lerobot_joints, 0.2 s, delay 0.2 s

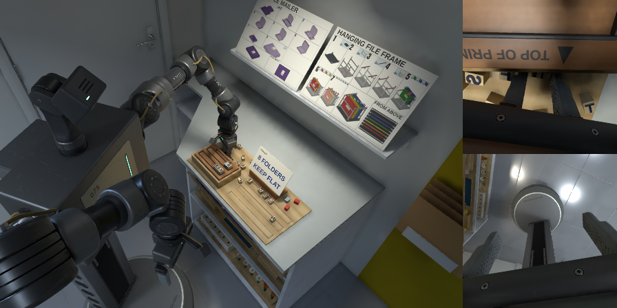R joints 143 16 -115 129 -50 34 -156, 371 -110 434, 0 0 -100, 0 -100 0, 110. L joints 44 89 -93 98 -41 -6 -39, 247 628 31, 0 0 -100, -71 70 0, 31. Torso joints 816. Camera 597 -426 1223, -20 65 -73, 94 33 3
{"right_j1.pos": 143.4, "right_j2.pos": 15.7, "right_j3.pos": -115.2, "right_j4.pos": 128.8, "right_j5.pos": -50.0, "right_j6.pos": 34.5, "right_j7.pos": -156.0, "right_grip.pos": 100, "left_j1.pos": 44.1, "left_j2.pos": 89.3, "left_j3.pos": -93.3, "left_j4.pos": 97.5, "left_j5.pos": -41.0, "left_j6.pos": -6.3, "left_j7.pos": -39.1, "left_grip.pos": 28, "t1.pos": 815.6}

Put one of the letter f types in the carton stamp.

{"right_j1.pos": 143.4, "right_j2.pos": 15.7, "right_j3.pos": -115.2, "right_j4.pos": 128.8, "right_j5.pos": -50.0, "right_j6.pos": 34.5, "right_j7.pos": -156.0, "right_grip.pos": 100, "left_j1.pos": 44.1, "left_j2.pos": 89.1, "left_j3.pos": -93.3, "left_j4.pos": 97.3, "left_j5.pos": -41.1, "left_j6.pos": -6.3, "left_j7.pos": -39.1, "left_grip.pos": 15, "t1.pos": 815.6}
